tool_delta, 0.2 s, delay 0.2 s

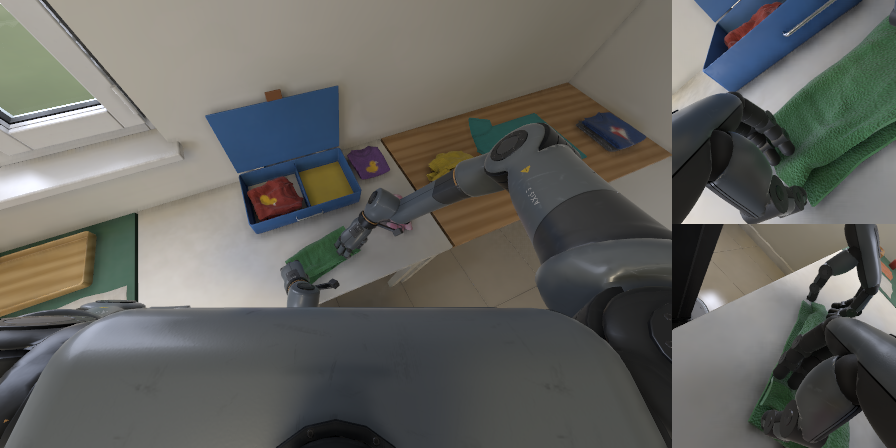R 60 747 279, 0 100 1, -82 1 -57, 33, tips 17 22 123, 26 71 125, 6 71 124, -15 72 121. L -118 749 178, -1 100 0, 51 0 -86, 32, tips 17 -22 124, 26 -71 125, 6 -71 125, -15 -71 121. Base. Head 0 63. Camera 775, 0 89 45, 100 0 0

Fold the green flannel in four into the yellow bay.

R502500470500500500501t500500500i500500500m500500500r500500500 L498498471500500506501t500500500i500500500m500500500r500500500
